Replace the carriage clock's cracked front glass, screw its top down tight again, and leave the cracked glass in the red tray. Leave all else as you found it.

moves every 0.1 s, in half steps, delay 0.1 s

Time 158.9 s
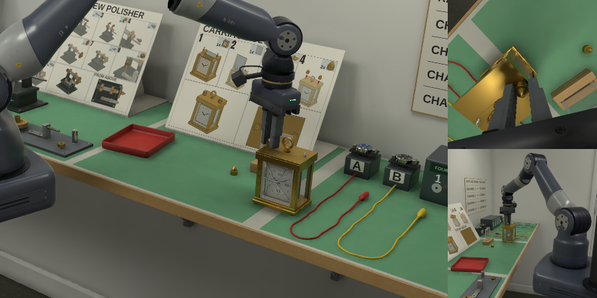C522 R534648618499600499444500583016e459553602

hold
R497498501501492498500
R497498501502454501500
R497498501502412501500
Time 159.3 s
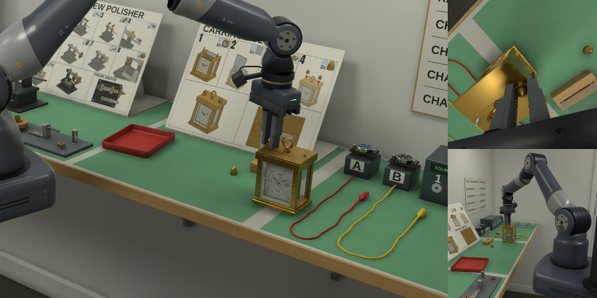C522 R534648618500600499433500574016e459553602

R497498501502392501500
R497498501502388501500
R498498499504388502500
R498498499504388502500
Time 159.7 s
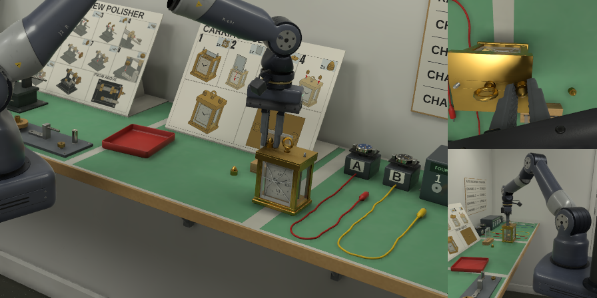C522 R534648618500600499401500512016e459553603

R498498499502390501500
R498498499502390501500
R498498499501390503500
R498498499501388503500
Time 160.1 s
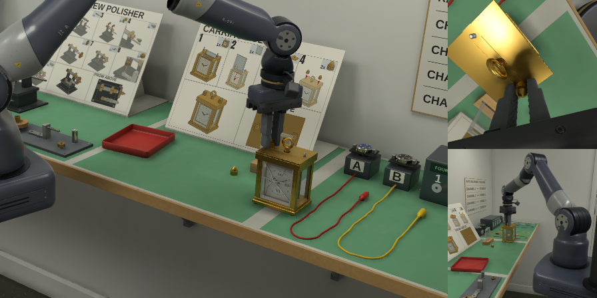C522 R534648618500600500432500427016e459553602

R498498499502390501500
R498498499502396501500
R499498497502434501500
hold
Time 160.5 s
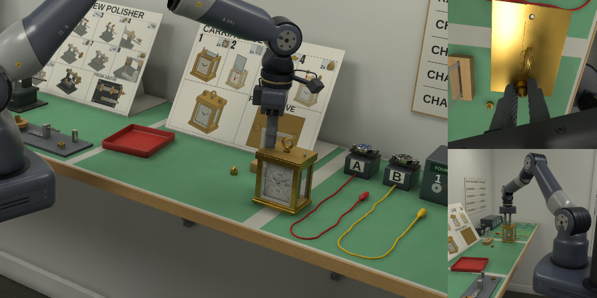C522 R534648618500600499491499400016e459553602

hold
hold
R499498497500500500510
R499498497500500500506
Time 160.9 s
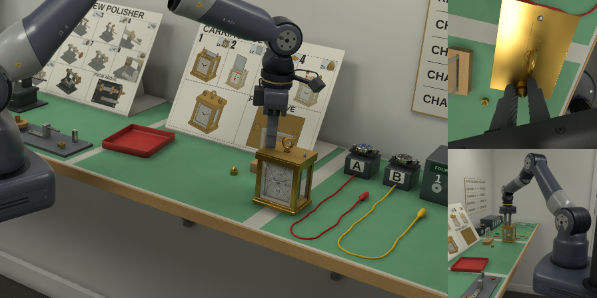C522 R534648618500600500495500400016e459553602

R498498499
hold
R497498501498526499500
R498498499498568499500
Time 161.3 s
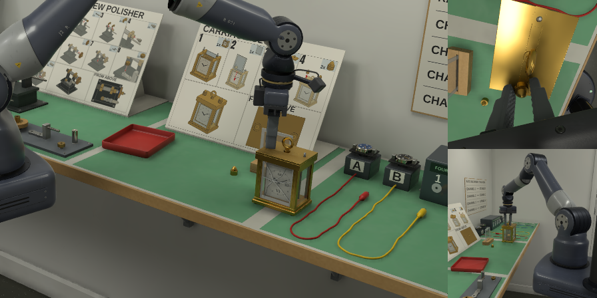C522 R534648617500600500493500400022e459553602

R498498499499600497500
R498500499499610497500
R496498500498610499500
R496498500498610499500
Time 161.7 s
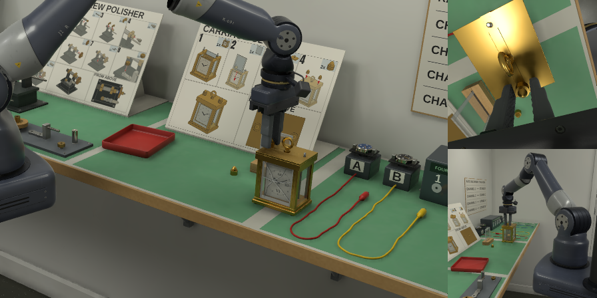C522 R534648617500600500428500430022e459553602

R497498501498610499500
R498500499498608499500
R498500499498610499500
R500498500498610499500
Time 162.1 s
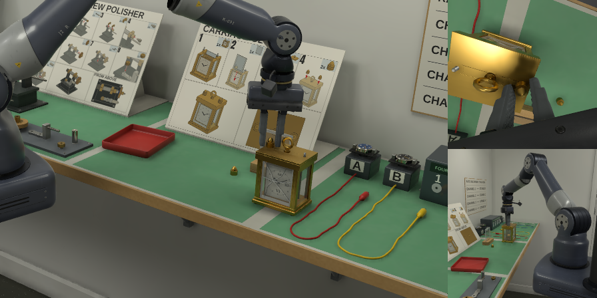C522 R534648618500600499401500516022e459553602

R499498502498610499500
R497498501499608497500
R498498499499608497500
R499498497500610500500
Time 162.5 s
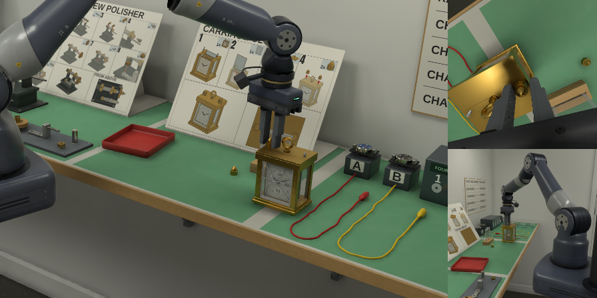C522 R534648618500600499436501577022e459553603

R500500500500612500500
R500498500498612499500
R500498500498610499500
R498498499498608499500
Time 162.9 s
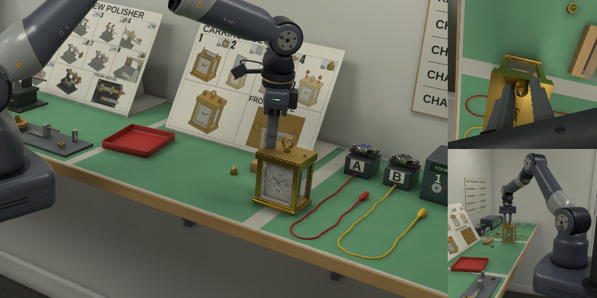C522 R534648618499600500514500599022e460553602

R498498499498610499500
R498498499499610497500
R498500499499610497500
R499498497498610499500
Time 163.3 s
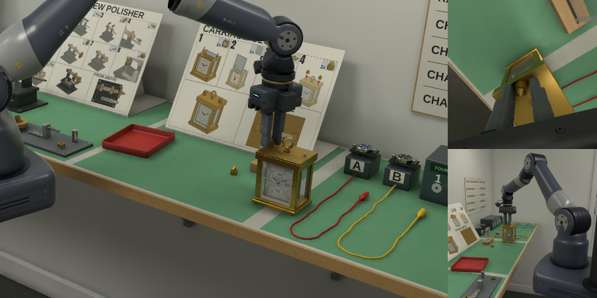C522 R534648618500600500582500557022e459553602

R499498497498608499500
R498498499498610499500
R498498499498610499500
R498500499498610499500
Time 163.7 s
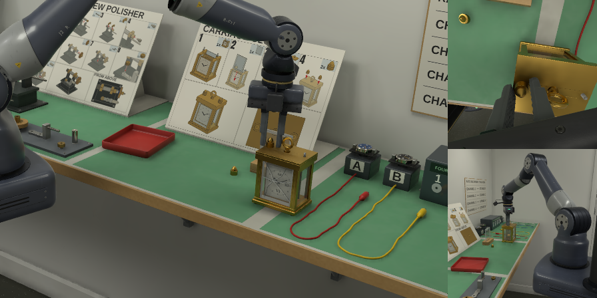C522 R534648618500600500597500478022e459553602

R498500499499610497500
R496498498499610497500
R496498498498586499500
R498498499500540500500
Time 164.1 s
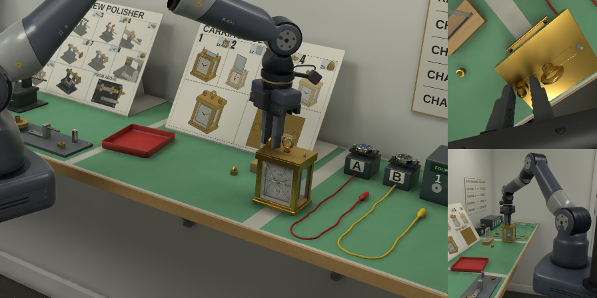C522 R534648617500600500547500411022e459553602

R498498499500510500500
R498498499
R498498499500500500478
hold
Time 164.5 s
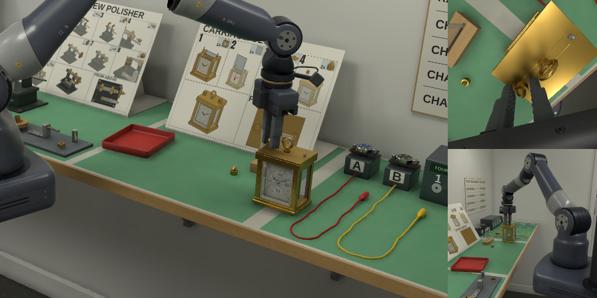C522 R534648617500600500542500409020e459553602

hold
hold
R499498497500474500500
R499498497500430500500
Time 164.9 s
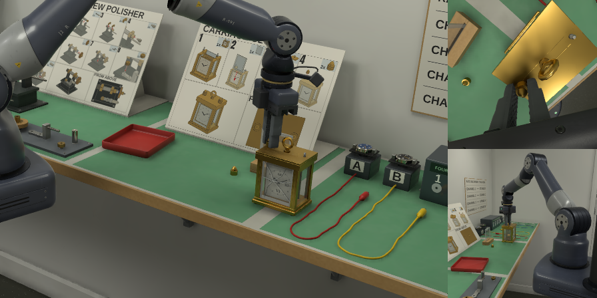C522 R534648618500600500544500410016e459553602

R501498498502400501500
R501498498502392501500
R500498500502390501500
R500498500502388501500
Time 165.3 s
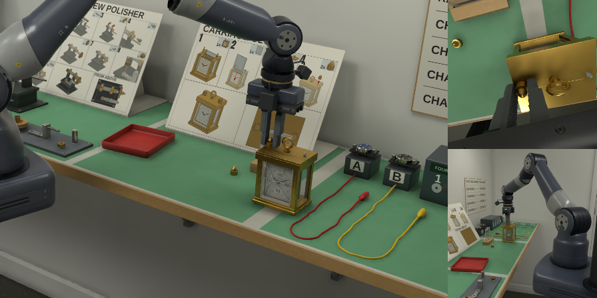C522 R534648618500600500592500462016e459553602

R500498500502388501500
R500498500502388501500
R500498500504388502500
R500498500504390502500
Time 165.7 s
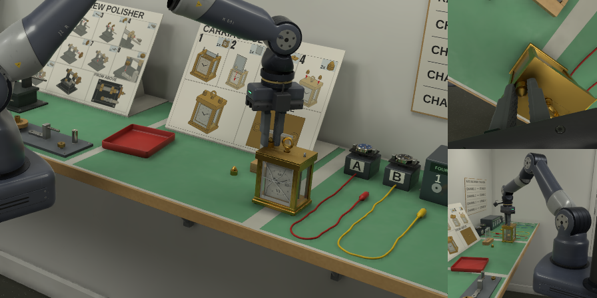C522 R534648618500600500585500552016e459553602

R500498500502390501500
R500498500502388501500
R500498500502388501500
R499498502502388501500
